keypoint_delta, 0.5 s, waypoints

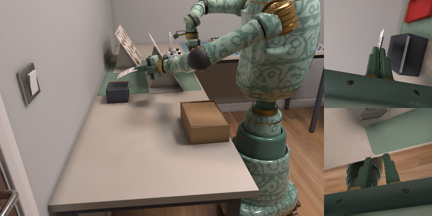R 147 403 1433, 0 100 1, -3 -1 100, 22. L -140 406 1322, -92 17 36, 18 98 1, 0. Base. Camera 1370, -2 43 90, 100 4 0

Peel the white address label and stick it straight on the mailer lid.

R500500500500500499501500499 L500501500499494500501503500 B484510537
